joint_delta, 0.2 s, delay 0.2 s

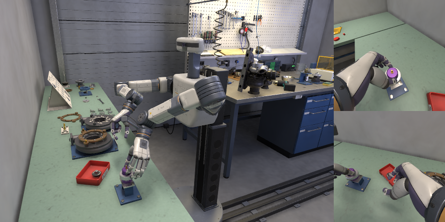R joints 88 17 -85 107 -133 70 -69, 528 129 996, 3 54 -84, 100 -5 0, 17, tips 15 24 124, 15 70 125, 6 44 74, -10 40 66, -21 39 60. L joints -50 134 34 119 61 -77 168, 555 335 945, 48 -8 -87, -11 -99 3, 42, tips 17 -21 125, 21 -67 126, 4 -88 125, -12 -89 122, -27 -88 109. Torso joints 636. Base. Camera 767 1129 1503, -41 -84 -35, -90 43 2

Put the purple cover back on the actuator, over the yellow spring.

R500499500497501499499501t500500500i500500500m500500500r500500500l500500500 L491501498497493504505485t501483497i499515496m500500500r500500500l500500500 B500500500
